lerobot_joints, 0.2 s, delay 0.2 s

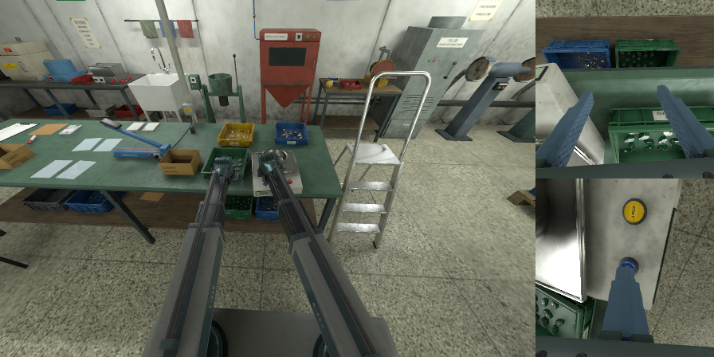R joints -19 105 131 -5 -66 -78, 751 54 88, 41 7 -91, -90 -13 -42, 0. L joints 5 63 106 0 -68 0, 707 222 83, 38 3 -93, -8 100 0, 80. Torso joints 595. Camera 45 5 771, 73 4 -68, 5 -100 0
{"right_j1.pos": -19.0, "right_j2.pos": 104.9, "right_j3.pos": 130.7, "right_j4.pos": -4.5, "right_j5.pos": -65.5, "right_j6.pos": -78.4, "right_grip.pos": 0, "left_j1.pos": 4.6, "left_j2.pos": 62.6, "left_j3.pos": 105.6, "left_j4.pos": 0.2, "left_j5.pos": -67.8, "left_j6.pos": 0.0, "left_grip.pos": 100, "t1.pos": 595.3}

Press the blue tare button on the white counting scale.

{"right_j1.pos": -18.7, "right_j2.pos": 111.0, "right_j3.pos": 136.7, "right_j4.pos": -3.7, "right_j5.pos": -68.8, "right_j6.pos": -79.0, "right_grip.pos": 0, "left_j1.pos": 4.6, "left_j2.pos": 62.6, "left_j3.pos": 105.6, "left_j4.pos": 0.2, "left_j5.pos": -67.8, "left_j6.pos": 0.0, "left_grip.pos": 100, "t1.pos": 595.6}
